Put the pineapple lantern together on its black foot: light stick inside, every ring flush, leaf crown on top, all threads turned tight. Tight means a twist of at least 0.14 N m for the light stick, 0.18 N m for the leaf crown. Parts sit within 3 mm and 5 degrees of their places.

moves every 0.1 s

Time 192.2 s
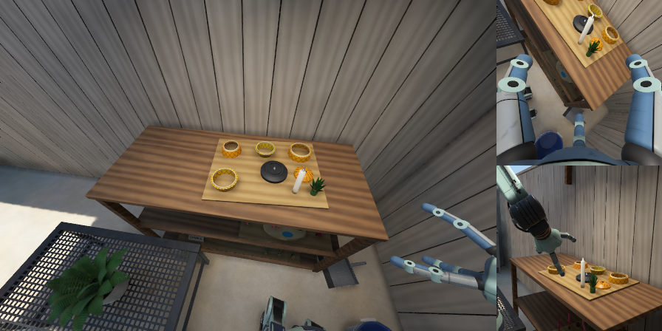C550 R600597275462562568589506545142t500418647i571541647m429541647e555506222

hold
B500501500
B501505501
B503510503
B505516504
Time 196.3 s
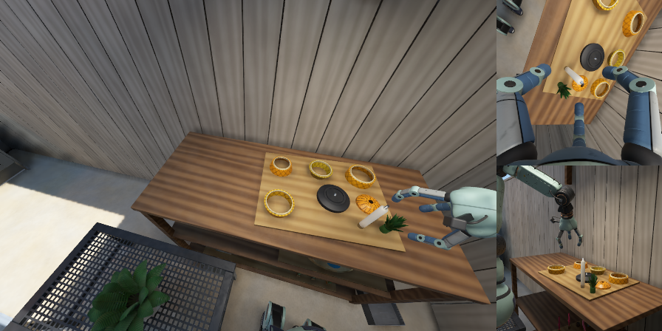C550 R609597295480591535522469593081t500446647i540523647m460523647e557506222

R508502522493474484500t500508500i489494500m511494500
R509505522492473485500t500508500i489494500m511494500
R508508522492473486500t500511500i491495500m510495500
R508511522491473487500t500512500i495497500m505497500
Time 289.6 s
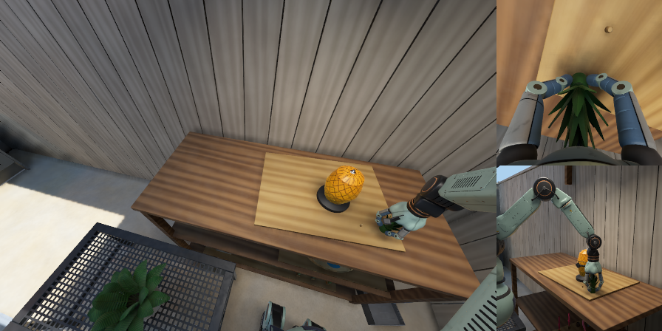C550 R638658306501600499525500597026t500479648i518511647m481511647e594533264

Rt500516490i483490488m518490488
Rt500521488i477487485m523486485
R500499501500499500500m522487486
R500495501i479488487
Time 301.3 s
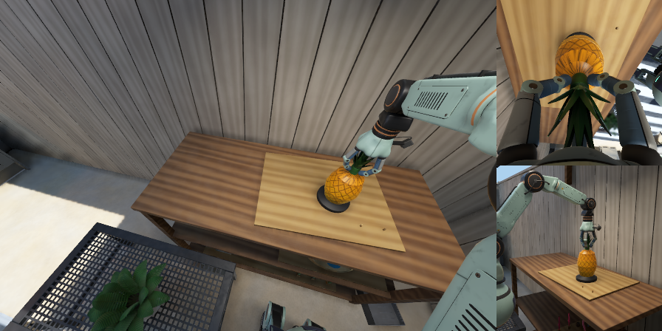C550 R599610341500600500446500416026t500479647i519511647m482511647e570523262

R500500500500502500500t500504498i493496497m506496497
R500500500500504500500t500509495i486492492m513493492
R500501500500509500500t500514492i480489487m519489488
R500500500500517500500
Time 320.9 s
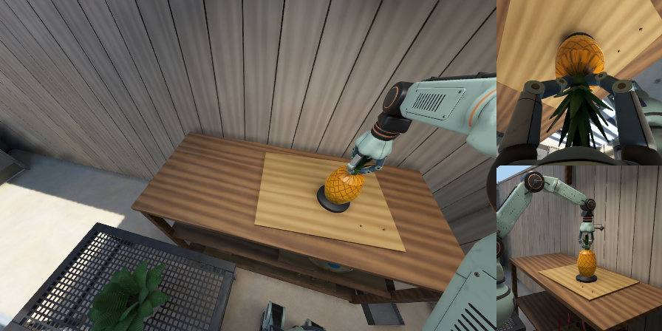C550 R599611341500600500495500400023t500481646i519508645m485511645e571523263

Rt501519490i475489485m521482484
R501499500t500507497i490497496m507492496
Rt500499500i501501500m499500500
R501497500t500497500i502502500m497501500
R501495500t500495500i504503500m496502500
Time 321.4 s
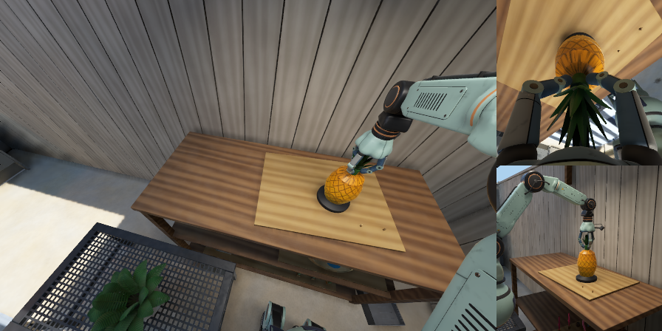C550 R599610341500600500494500400028t500478646i521509645m483513646e571523262

R500491500t500482500i515510500m484507500
R500486500t500472500i523516501m472514500
R500476500t500472501i523516501m472514501
R500467500t500482500m482509500
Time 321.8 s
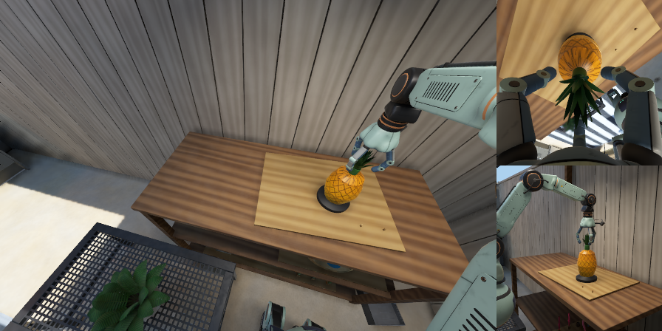C550 R599601341500600500494500400084t500450647i543524647m457526647e570522261

R500462499
R500461499m497501500
R503461496501502499500
R508465492503503498500i501501500
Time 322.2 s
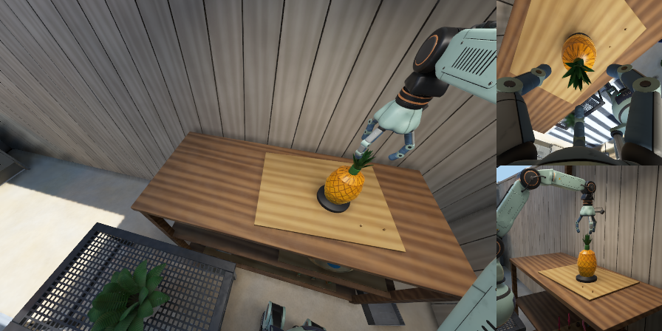C550 R600585340501600501492501400094t500445646i547527647m452528647e569519258

R517472483505505497500
R525480475508508496500
R531489469511510494500
R533494466512511494500
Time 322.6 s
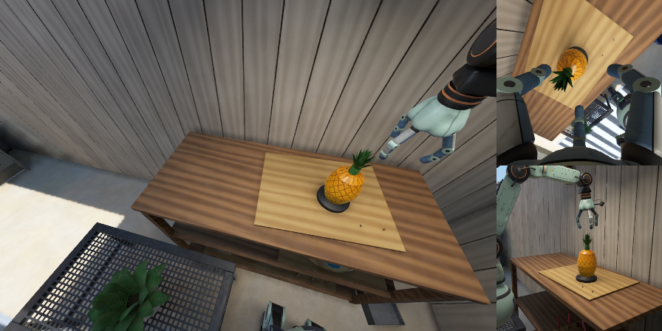C550 R612577329509599514480516403094t500445646i548527647m452528647e567513245

R533496465512511494500
R530497469511510495500
R523498476509508496500
R515499485506505497500
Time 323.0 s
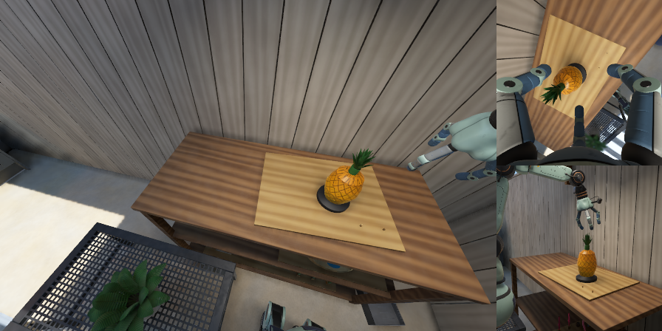C550 R623576317518594528469532410094t500445646i548528647m452528647e562508230

R508500493
R503500498500501500500
hold
hold
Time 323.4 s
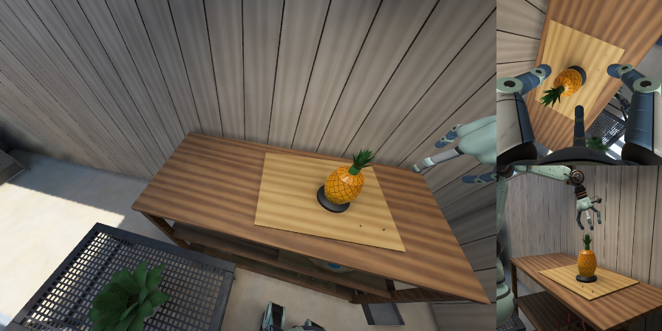C550 R625576316519594528468533411094t500445646i548528647m452528647e561507228

hold
hold
hold
hold
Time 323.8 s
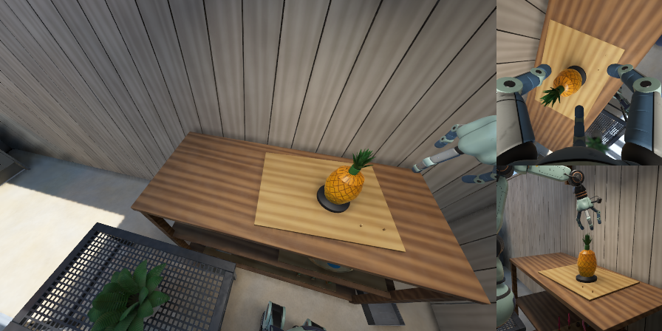C550 R625576316519594528468533411094t500445646i548528647m452528647e561507228

hold
hold
hold
hold
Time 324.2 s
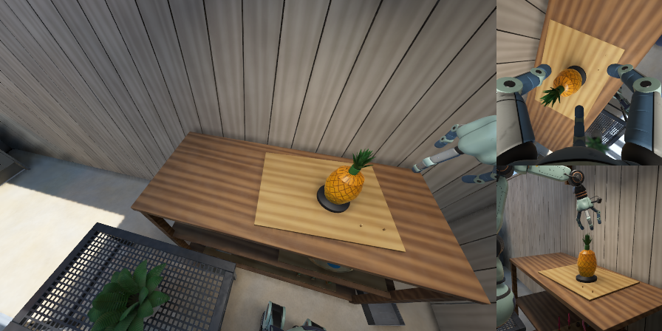C550 R625576316519594528468533411094t500445646i548528647m452528647e561507228

done
